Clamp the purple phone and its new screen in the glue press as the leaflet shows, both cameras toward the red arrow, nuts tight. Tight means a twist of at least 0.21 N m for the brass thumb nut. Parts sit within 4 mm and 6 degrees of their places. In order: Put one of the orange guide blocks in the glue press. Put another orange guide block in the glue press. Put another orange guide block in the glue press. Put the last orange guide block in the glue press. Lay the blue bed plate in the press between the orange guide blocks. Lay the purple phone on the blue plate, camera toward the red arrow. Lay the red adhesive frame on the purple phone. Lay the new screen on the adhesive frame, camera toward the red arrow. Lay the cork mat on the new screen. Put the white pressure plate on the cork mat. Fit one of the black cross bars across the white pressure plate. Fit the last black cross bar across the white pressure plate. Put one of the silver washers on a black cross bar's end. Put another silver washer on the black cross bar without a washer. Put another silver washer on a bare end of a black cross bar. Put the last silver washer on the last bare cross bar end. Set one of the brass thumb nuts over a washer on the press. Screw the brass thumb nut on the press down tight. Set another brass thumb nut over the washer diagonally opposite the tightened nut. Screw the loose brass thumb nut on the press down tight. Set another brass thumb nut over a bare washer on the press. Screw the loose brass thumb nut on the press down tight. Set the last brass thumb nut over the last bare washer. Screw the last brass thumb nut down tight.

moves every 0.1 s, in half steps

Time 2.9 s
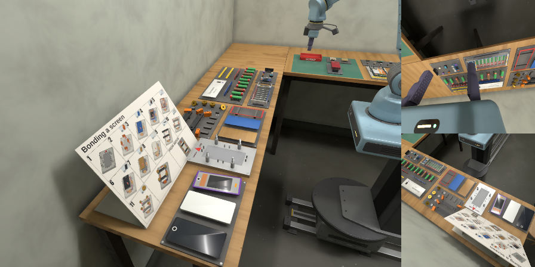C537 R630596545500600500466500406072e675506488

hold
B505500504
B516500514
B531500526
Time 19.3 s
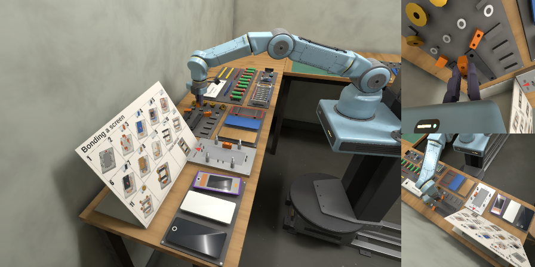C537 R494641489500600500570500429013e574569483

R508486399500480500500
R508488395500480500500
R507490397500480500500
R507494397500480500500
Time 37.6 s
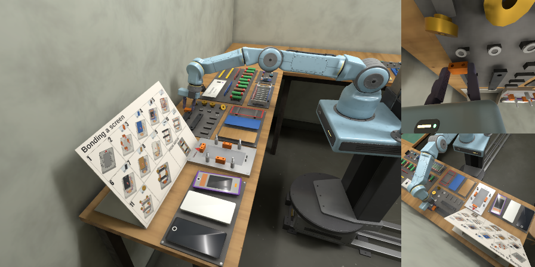C537 R483653502483596478595511471035e571591501

R514432487506494500500
R523436473513488497500
R538456456526478496500
R548484438534470494500
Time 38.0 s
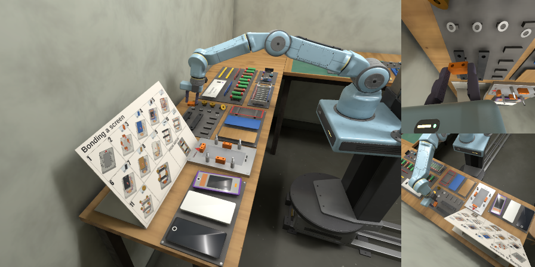C537 R489642494487599490598512485035e574573496

R555494427538464495500
R558494424542462496500
R559492422545462501500
R557494419545462503500
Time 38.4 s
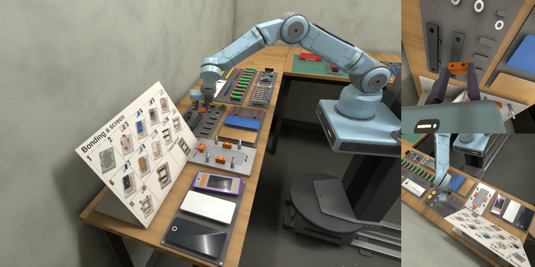C537 R501641477486597519598510517035e580555478

R557496421544462507500
R555496421543462509500
R553494418540462512500
R549496419539462516500
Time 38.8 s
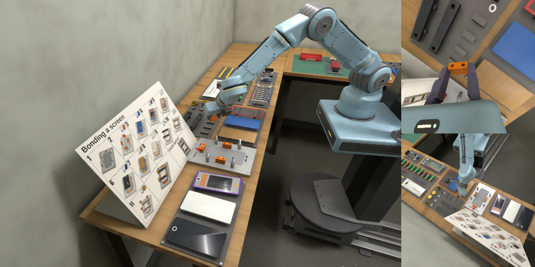C537 R513640459470586542588508547035e590545454

R548496421536464519500
R548496421534464521500e561492394
R546496423534464523500e567502395
R543496424531466526500
